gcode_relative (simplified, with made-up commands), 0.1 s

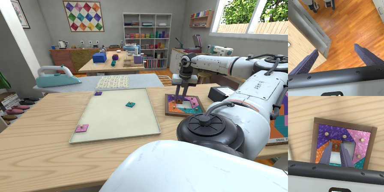R 129 -748 36, 5 -20 -98, -97 -24 -1, 27. L 492 182 362, 0 0 -100, 0 100 0, 128. Base. Head -68 30. Camera 104 -84 417, 32 -80 -50, -93 -37 0

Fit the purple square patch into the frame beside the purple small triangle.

T1 G91 G1 X0.0 Y0.0 Z4.5
